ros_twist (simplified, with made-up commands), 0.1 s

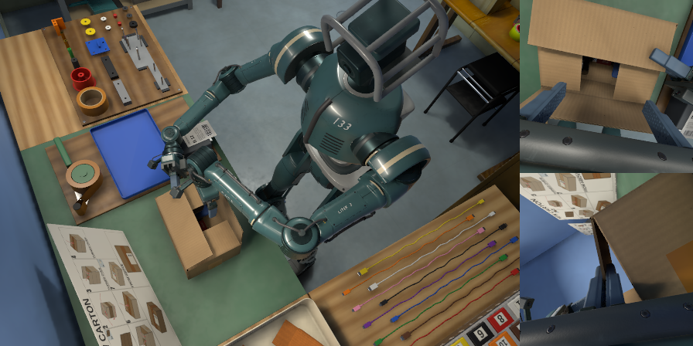R 519 -124 124, 36 93 -10, -31 1 -95, 3. L 462 -38 214, -1 0 -100, -8 -100 0, 110. Base. Camera 672 417 1268, -33 -37 -87, -86 51 11

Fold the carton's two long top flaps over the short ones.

right_twist: {linear: {x: 0.000, y: 0.000, z: 0.000}, angular: {x: 0.00, y: 0.00, z: 0.00}}
right_gripper: {position: 0.000}
left_twist: {linear: {x: -0.220, y: -0.044, z: 0.004}, angular: {x: 0.00, y: 0.00, z: 0.00}}
left_gripper: {position: 0.110}
cmd_vel: {linear: {x: 0.000, y: 0.000}, angular: {z: 0.00}}
